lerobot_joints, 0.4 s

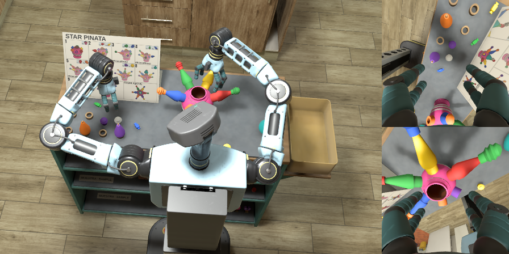R joints 119 13 -105 65 -49 95 -2, 492 -25 1108, -18 13 -98, -60 -80 0, 84, tips 19 -50 131, 19 50 131, -19 49 131, -19 -49 131. L joints 147 80 -125 113 -73 106 52, 384 368 1086, 1 -2 -100, 94 33 0, 75, tips 19 45 131, 19 -46 131, -19 -46 131, -19 45 131. Torso joints 675. Base. Camera -635 45 2566, 53 -1 -85, 5 -100 4
{"right_j1.pos": 118.6, "right_j2.pos": 12.7, "right_j3.pos": -105.5, "right_j4.pos": 65.1, "right_j5.pos": -48.8, "right_j6.pos": 94.9, "right_j7.pos": -2.3, "right_grip.pos": 75, "right_thumb_x.pos": 18.5, "right_thumb_y.pos": -49.7, "right_thumb_z.pos": 131.0, "right_index_x.pos": 18.6, "right_index_y.pos": 50.2, "right_index_z.pos": 131.1, "right_middle_x.pos": -18.6, "right_middle_y.pos": 49.2, "right_middle_z.pos": 131.2, "right_ring_x.pos": -18.6, "right_ring_y.pos": -49.3, "right_ring_z.pos": 131.1, "left_j1.pos": 146.9, "left_j2.pos": 80.4, "left_j3.pos": -124.5, "left_j4.pos": 113.1, "left_j5.pos": -72.7, "left_j6.pos": 105.7, "left_j7.pos": 51.9, "left_grip.pos": 67, "left_thumb_x.pos": 18.9, "left_thumb_y.pos": 45.4, "left_thumb_z.pos": 130.6, "left_index_x.pos": 18.6, "left_index_y.pos": -45.6, "left_index_z.pos": 131.0, "left_middle_x.pos": -18.6, "left_middle_y.pos": -45.8, "left_middle_z.pos": 131.1, "left_ring_x.pos": -18.6, "left_ring_y.pos": 44.9, "left_ring_z.pos": 130.8, "t1.pos": 675.4, "forward.pos": 0.0, "left.pos": 0.0, "turn_left.pos": 0.0}

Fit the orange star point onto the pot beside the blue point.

{"right_j1.pos": 120.7, "right_j2.pos": 6.7, "right_j3.pos": -106.2, "right_j4.pos": 69.8, "right_j5.pos": -56.6, "right_j6.pos": 89.9, "right_j7.pos": -5.0, "right_grip.pos": 75, "right_thumb_x.pos": 18.5, "right_thumb_y.pos": -49.4, "right_thumb_z.pos": 131.0, "right_index_x.pos": 18.6, "right_index_y.pos": 50.3, "right_index_z.pos": 131.2, "right_middle_x.pos": -18.6, "right_middle_y.pos": 49.6, "right_middle_z.pos": 130.9, "right_ring_x.pos": -18.6, "right_ring_y.pos": -49.4, "right_ring_z.pos": 130.8, "left_j1.pos": 144.0, "left_j2.pos": 98.6, "left_j3.pos": -122.5, "left_j4.pos": 110.9, "left_j5.pos": -88.9, "left_j6.pos": 112.0, "left_j7.pos": 21.1, "left_grip.pos": 67, "left_thumb_x.pos": 18.9, "left_thumb_y.pos": 46.4, "left_thumb_z.pos": 130.6, "left_index_x.pos": 18.6, "left_index_y.pos": -45.7, "left_index_z.pos": 131.0, "left_middle_x.pos": -18.6, "left_middle_y.pos": -45.5, "left_middle_z.pos": 131.2, "left_ring_x.pos": -18.6, "left_ring_y.pos": 45.3, "left_ring_z.pos": 130.8, "t1.pos": 675.6, "forward.pos": 0.0, "left.pos": -0.1, "turn_left.pos": 0.0}
